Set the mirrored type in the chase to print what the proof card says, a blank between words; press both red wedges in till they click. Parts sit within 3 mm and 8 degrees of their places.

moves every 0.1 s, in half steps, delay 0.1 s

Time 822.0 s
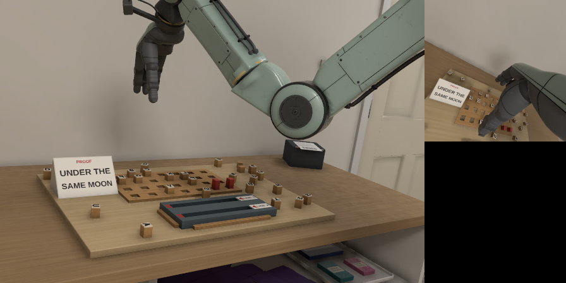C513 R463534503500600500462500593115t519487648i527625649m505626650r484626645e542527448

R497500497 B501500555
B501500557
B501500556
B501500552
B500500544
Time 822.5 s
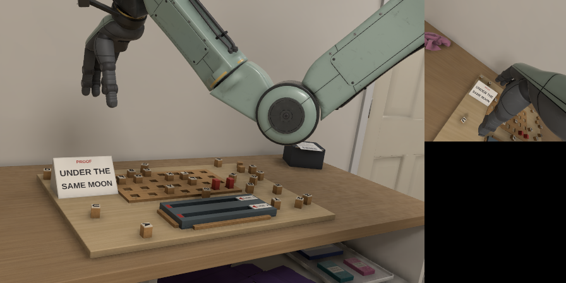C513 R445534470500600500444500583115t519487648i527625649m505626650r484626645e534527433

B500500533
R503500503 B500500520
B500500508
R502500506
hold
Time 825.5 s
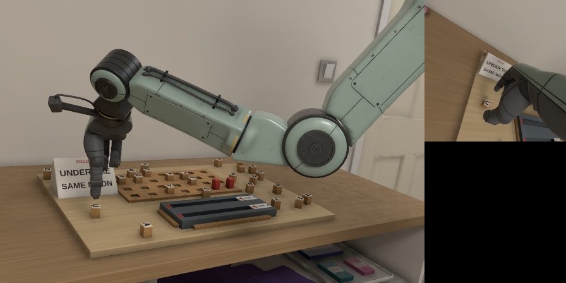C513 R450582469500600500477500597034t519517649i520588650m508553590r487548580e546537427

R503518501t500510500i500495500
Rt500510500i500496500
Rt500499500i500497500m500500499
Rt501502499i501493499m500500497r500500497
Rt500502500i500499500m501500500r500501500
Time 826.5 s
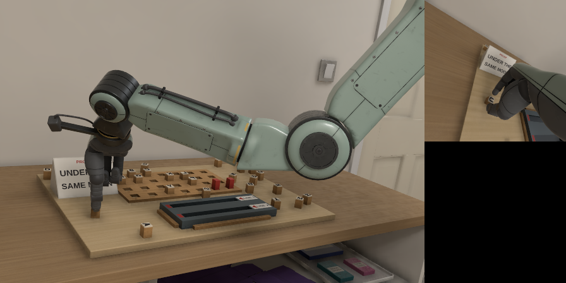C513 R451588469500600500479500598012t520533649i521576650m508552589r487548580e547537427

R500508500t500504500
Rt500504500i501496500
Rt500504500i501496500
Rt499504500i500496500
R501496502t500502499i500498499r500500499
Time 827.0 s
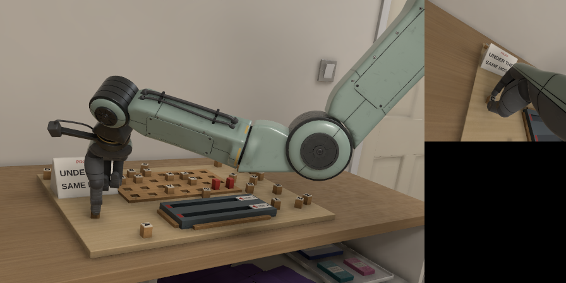C513 R451589469500600500479500598006t520537649i522572650m508553590r487548580e547537427

R505478502501498497500t501506498i501495498m500500497r500500497
R510460504499494498500t501510497i501491497m500500496r500500496
R528458514500478500500r500500496
R550466527500462500500i501491497m500500496r500500496
R563472532500454500500m500500496r500500497
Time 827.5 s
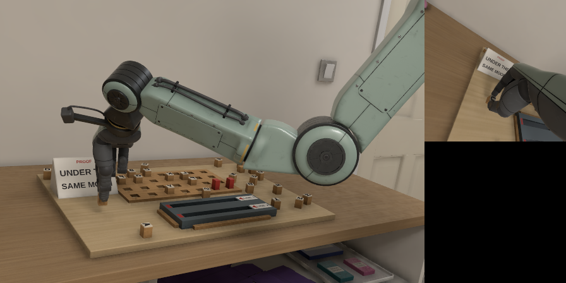C513 R457581472500600500463500593004t519538648i521571650m508553585r487548575e555541428

R570482534498450501500r500500497
R574492537498448501500m500500496r500501497
R572498537500446500500
R569500536500446500500m500500496r500501497
R571500535500448500500
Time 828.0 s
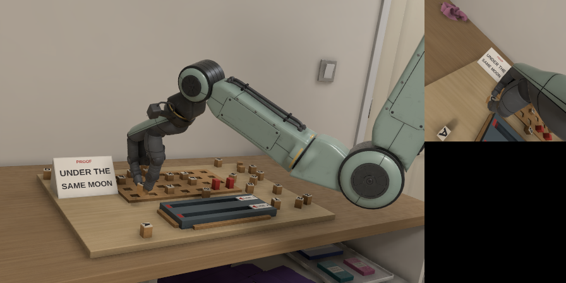C513 R476578481500600500423500564004t519538648i521570650m508553580r487549571e576548430

R569500536500450500500t501510498m500500497r500501497
R568500534499450498500
R568502534499448498500m500501498r500502499
R568500534499448498500
R572500537499446498500
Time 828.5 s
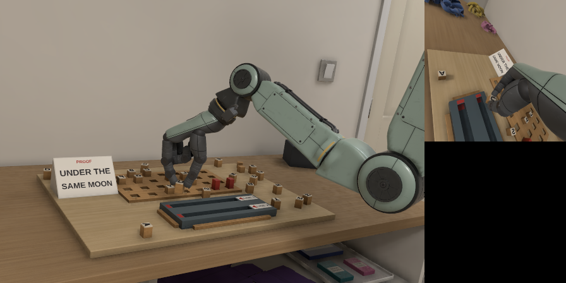C513 R496578491500600500402500521005t520539649i521571650m508554576r487551568e584549433

R577500539499442498500
R580502542499440498500
R585506543498436496500
R582508542498438496500
R561514533498452496500
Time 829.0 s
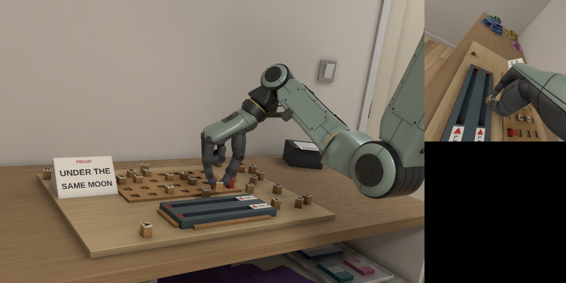C513 R518579502500600500407500464005t520539649i521571650m508554576r487552568e584547446

R539520521498470496500
R518514508498486496500
hold
hold
hold
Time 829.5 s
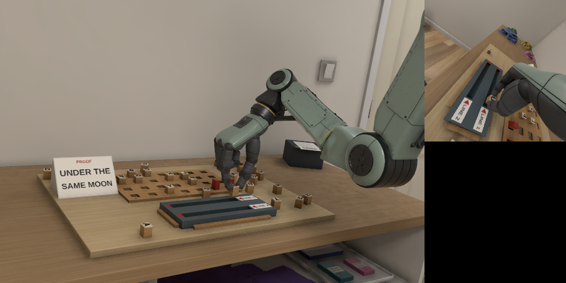C513 R523581505501600499412501452005t520539649i521571650m508554576r487552568e583546450

R501508502502502499500
R502516504502504499500
R501518502
R500516500
R500510500
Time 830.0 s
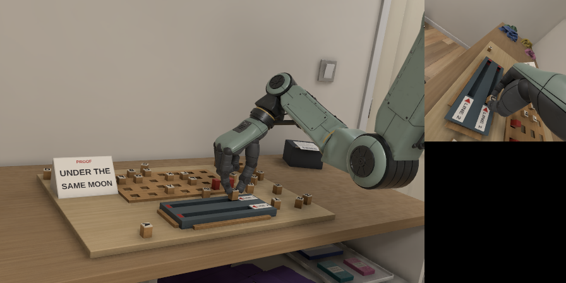C513 R523585505502600500412502453005t520539649i521571650m508554576r487552568e584546449

hold
hold
R503504501t501507498i501493498
R505510502t500502499i500498499
R503510503t500499500i500501500
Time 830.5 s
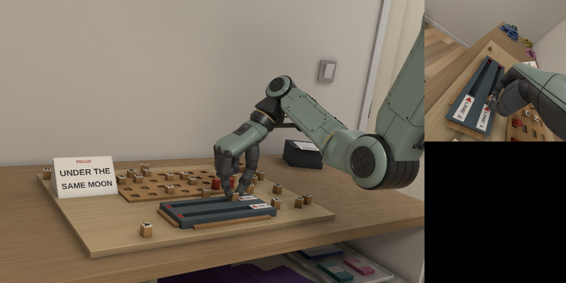C513 R524587505502600500412502453005t519538649i521571650m508554576r487552568e584546449

R503504501
Rt500499500i500501500
R500498500t500499500i500501500
R500496500t500497500i499503500
R501492502t500494500i499507500m500499503r500499503
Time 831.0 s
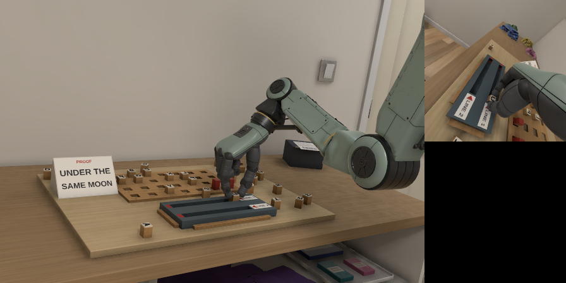C513 R524587506502600500412502453009t519536649i521574650m508554576r487552568e584546449

R500474506500504500500t500495500m500498505r500497507
R501456519500512500500t500497500m500499509r500497508
R502460562500536500500r500498507
R504478604500560500500i500501500m500501505r500500505
R506490630501574502500m500500503r500500503
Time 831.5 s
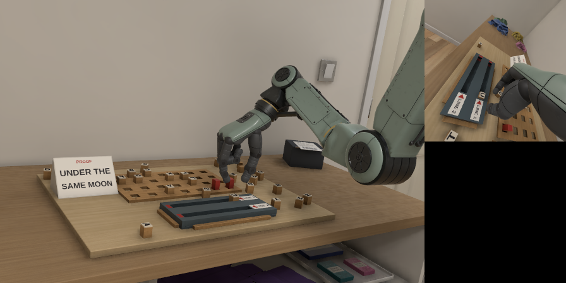C513 R525579522502600499401502485017t519531649i520581650m508553586r487549578e584544454

R507498636501578502500m500500503
R505504632503578501500m500500503r500500501
R505512621503572503500
R505524589505552502500m500500502
R503532555504532500500
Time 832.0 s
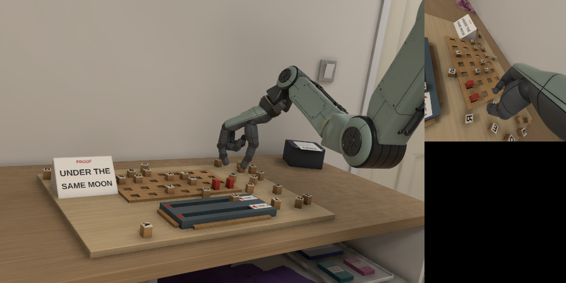C513 R526582552500600499410500543017t519531649i520581650m508552589r487549580e583540464

R501524523
R500508506504504500500
hold
hold
hold
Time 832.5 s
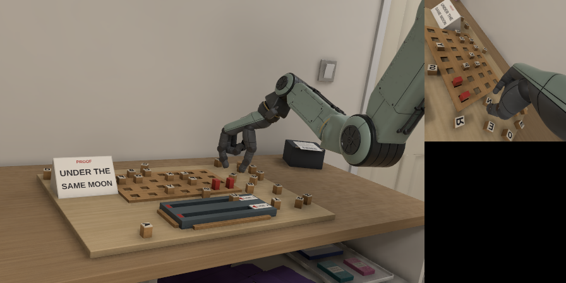C513 R526584554499600500412499547017t519531649i520581650m508552590r487549580e583540464

R500516500499502498500t501502500i500499500
R500528500499504498500t500505500i500496500
R502526499t500505500
R502518499t500505500i500495500
Rt500504500i500495500
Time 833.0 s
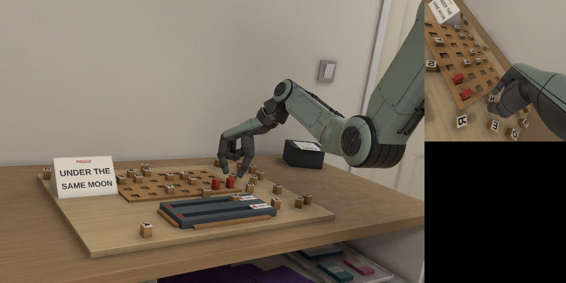C513 R526589554500600500412500548008t520537649i521576650m508552590r487549580e583540463

R500502500t500504500i500495500
Rt500504500i501495500
Rt500502500i500497500
R499496498t500503499i500497499m500500499r500500499
R500476494500502500500t501507498i501493498m500500496r500500497
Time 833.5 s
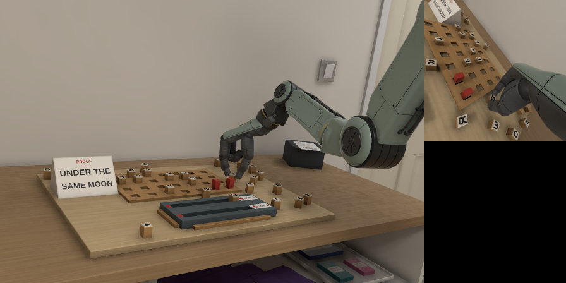C513 R526589554500600500412500548005t520539649i521573651m508552590r487549580e583540463

R498456486500504500500t501510497i502491497r500500496
R496450458500512500500m500500496
R490454428500522500500t501511497i502490497m500500496r500500497
R488462408500528500500t501510497i501490497m500500496r500500497
R485474391498532501500m500500496r500500497
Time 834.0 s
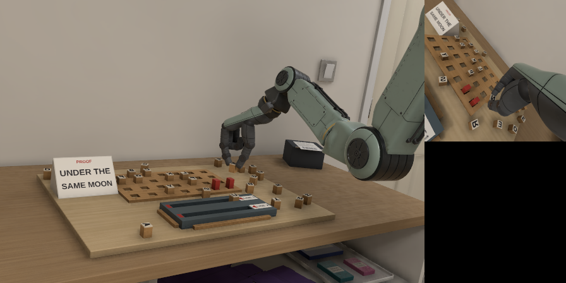C513 R524577540500600501421499561003t520540648i522572650m508553583r487549574e585546450

R484484379498536501500m500500496r500501497
R484486372500538500500m500500496r500501497
R485490376500538500500
R486504389500534500500m500501497r500501497
R489522416497526499500
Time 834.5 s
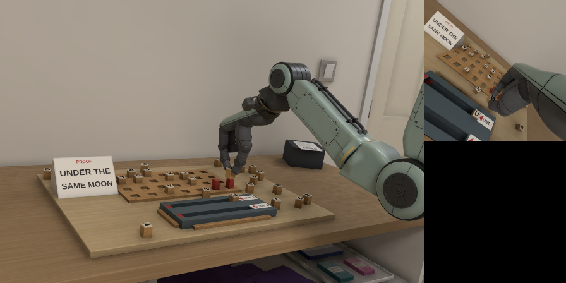C513 R520574508499600502446498584003t520540648i521572650m508553578r487550570e593551425

R493540457497512499500
R498546490r500501498
R500528500
hold
hold
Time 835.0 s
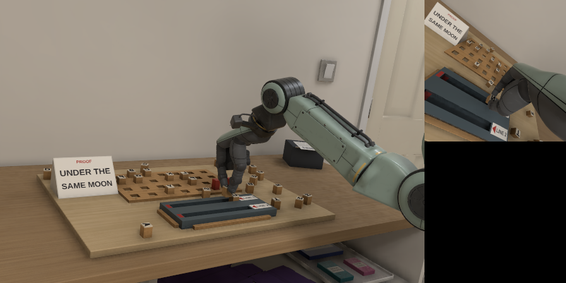C513 R520582502500600501451499587004t520540648i521572650m508554576r487551567e597551420

hold
hold
R502510504501502502500
R503518507501504502500
R502520506
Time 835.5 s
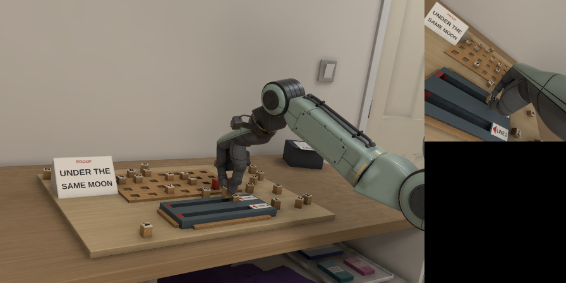C513 R520584503499600501452499588004t520540648i521572650m508554576r487551567e597551420

R501516502
R500510500
hold
R500506500
hold
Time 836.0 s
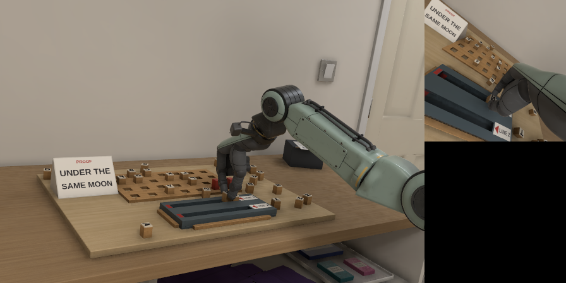C513 R520586503499600501452499588004t520540648i521572650m508554576r487551567e598551420

R500500500t501508498i501493498
R502504499t500503499i500498499
R503510503t500499500i500501500
R503510503
R503504501t500499500
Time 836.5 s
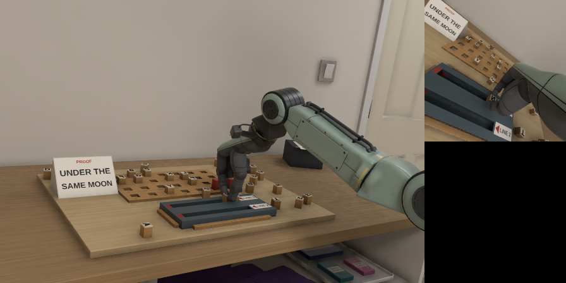C513 R521587504499600501452499588006t519538649i521573650m508554576r487551567e598551419

Rt500499500i500501500
Rt500497500i499503500
R501496502t500493500i499508500m500500502r500499504
R500492500t500495500i499506500m500497505r500498506
R494478500500498500500m500499508r500499506
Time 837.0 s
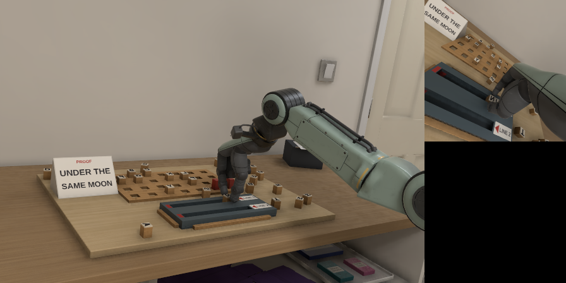C513 R521586504499600501452499588015t519532649i520580650m508552580r487550572e598551419

R481462501501494497500m500500505r500499507
R442458507504482494500m500500503r500499506
R403464512506468489500m500500503r500499505
R382470514507460486500
R375472513510458487500m500500503
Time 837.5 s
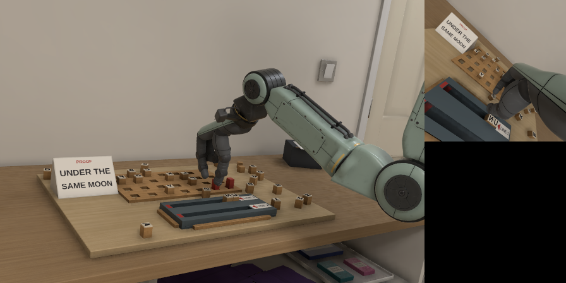C513 R503577506506600506434499576015t519532649i520581650m508552586r487549579e584550431

R377472512511458491500m499500503r500500501
R379470511512458493500
R379470511514456492500m500501502
R379470511514456492500
R379472511515458494500
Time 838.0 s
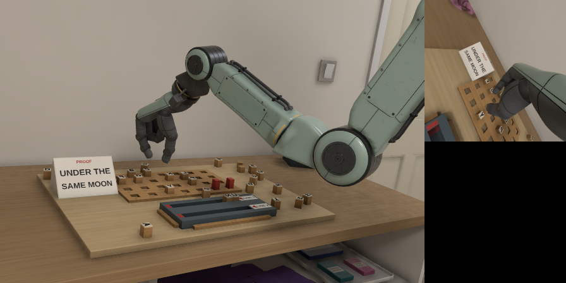C513 R466568510511597523408501540016t519532649i520581650m508552589r487549580e560541444

R380472513516458496500
R382470512514458498500
R382470512515458500500
R385472511516458502500
R392474510516460502500
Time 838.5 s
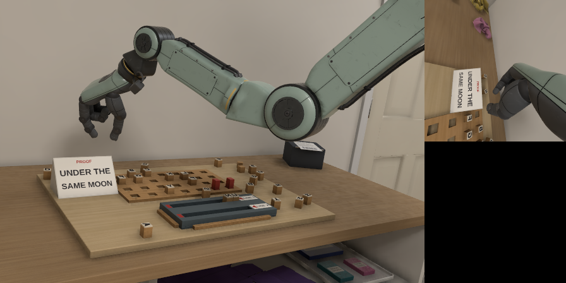C513 R436561513503592538400501505016t519532649i520581650m508553589r487549580e538524453

R405478511514464503500
R416480511512468504500
R424482510510472504500
R434484508509476505500
R448488506506480504500
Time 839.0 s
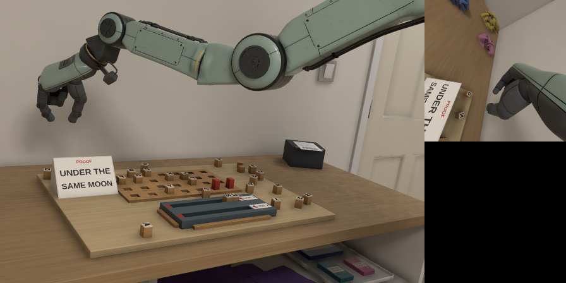C513 R413555516490587547403501477016t519532649i520581650m508553589r487549580e523505460

R472494505503488503500
R491498504
hold
hold
hold
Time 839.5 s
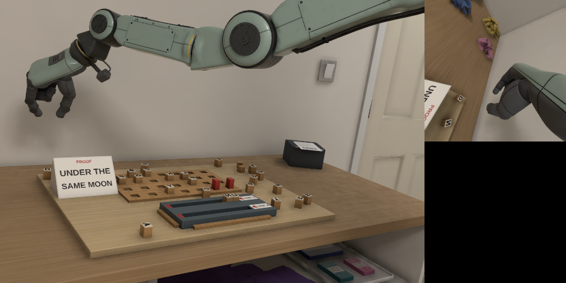C513 R409555517486587548404500472016t519532649i520581650m508553589r487549580e520500461

R500508500e502510499
R500520500e500522500
R500534500e500536500
R500544500e500544500
R500554500e500544500
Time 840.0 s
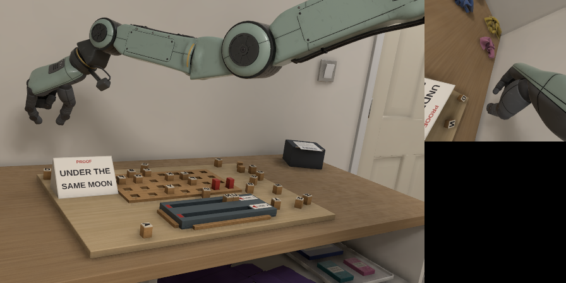C513 R409562517486587548404500472016t519532649i520581650m508553589r487549580e520507461

R500552500e500542500
R500546500e500542500
R500540500e500542500
R500540500e500542500
R500540500e500542500
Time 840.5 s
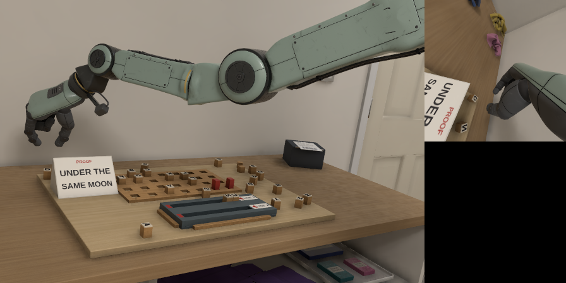C513 R409576517486587548404500472016t519532649i520581650m508553589r487549580e520518462

R500542500e500542500
R500542500e500542500
R500534500e502544499
R500520500e502536499
hold
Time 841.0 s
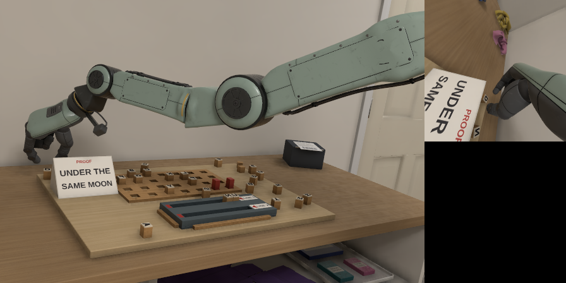C513 R409585517486587548404500472016t519532649i520581650m508553589r487549580e520530461

hold
hold
hold
hold
R500514500t500502500i500497500
R503526501t500505500i500495500
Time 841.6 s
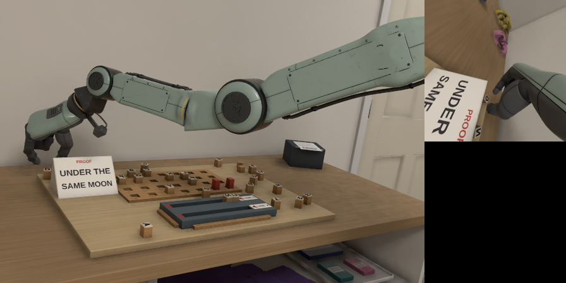C513 R409585517486587548404500472016t519532649i520581650m508553589r487549580e520529462

R503524501
R500516500t500504500i501495500
R500508500t500504500i501495500
Rt500504500i501495500
Rt500504500i500495500
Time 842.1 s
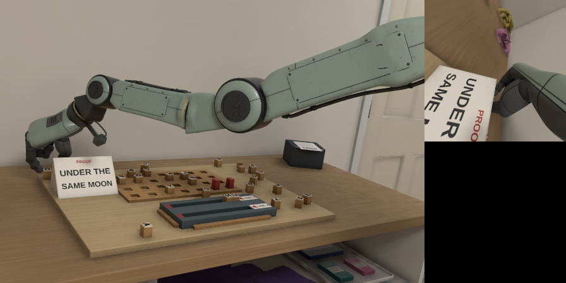C513 R409589517486587548404500472006t519538649i521573650m508553589r487549580e520529462

Rt500502499i500497499
R500498500t501506498i501493497m500500497r500500497
R500476500500502500500t501509497i502491496m500500496r500500496
R503450497501504502500
R511436489500510500500t501510498i501491498m500500496r500500497
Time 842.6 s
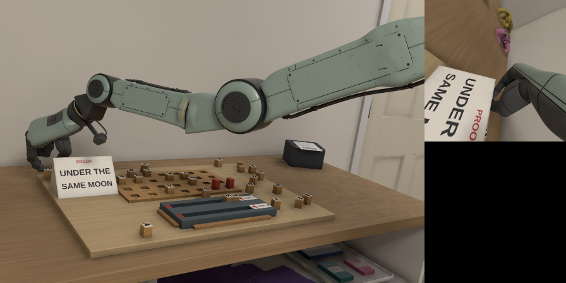C513 R409586517486587548404500473004t520539648i522571649m508553586r487549577e521531461

R521438483500518500500m500500496r500500497
R522438480500522500500m500500496r500500497
R530448472499528498500t501509497m500500496r500500497
R544464460499544498500m500500496r500501497
R557480450501556497500
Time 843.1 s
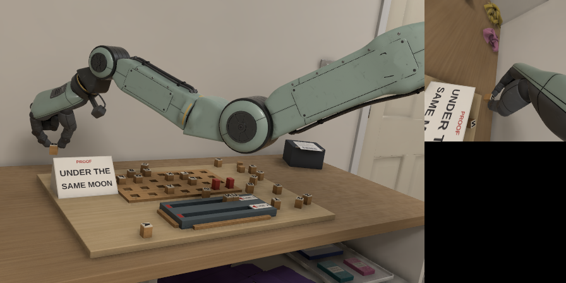C513 R416570511496587550400499493004t520539648i521572650m508553580r487549572e524541453

R565486443501562497500m500500497r500501497
R572492438502570499500
R579500435501578497500m500501498r500501498
R586512430501584497500
R587528429501584497500r500502499
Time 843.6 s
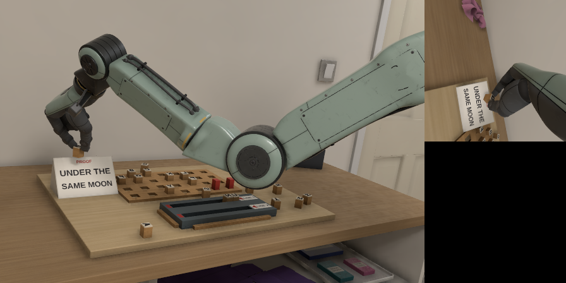C513 R437567495526587542416499554004t520539648i521572650m509554576r487550568e526550436

R572564440500570496500
R550590460500550496500
R528590480500526496500
R510568494499510498500
R501536497
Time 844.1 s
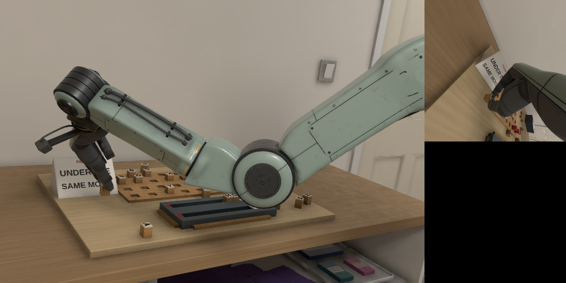C513 R452586483543586526450500586004t520539648i521572650m509554576r487552568e529553430

hold
hold
hold
R502502499503498501500t500507499i501493498
R502502499505498502500t500502499i500498499
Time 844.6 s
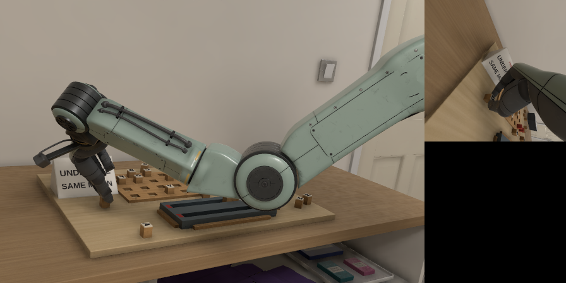C513 R452589482543587525450500587004t520539648i521572650m509554576r487552568e529554430

R502502499503498503500t500499500i500501500
R500500500
Rt500499500i500501500
Ri500501500
R500496500t500497500i499503500
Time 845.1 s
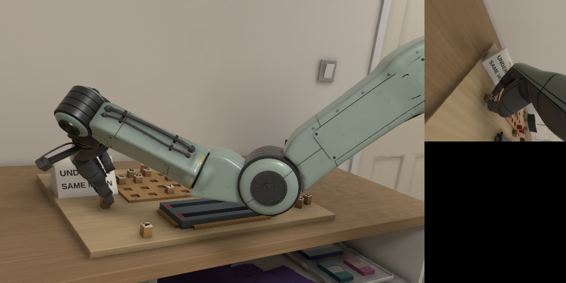C513 R452589482542587528449497586007t519537648i521574650m509554576r487552568e531555430

R500492500t500493500i499507500m500499503r500498503
R500476500499494503500m500497505r500499506
R502462499498484505500t500497500m500499509r500499506
R504468498492466508500m500500505r500499507
R506482500489452509500m500500503r500499505
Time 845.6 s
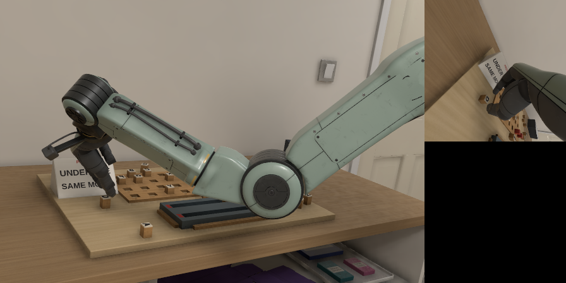C513 R452583482534589530438497578016t519531648i520581650m509552584r487550575e535558430

R507488501486446512500m499500503r500498505
R507492501483444511500
R506496504482442510500
R504500505482442510500m500500503
R504500505481442506500
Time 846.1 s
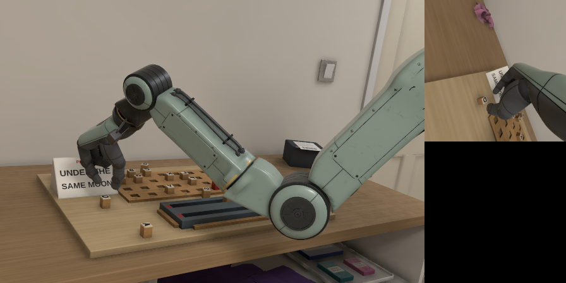C513 R452581482507596527405499530016t519532648i520581650m508552588r487548579e548567436

R504500505479440502500
R504500505477440501500m500501501
R502502506476438499500m500501501
R500502506474434496500
R500504506476434495500
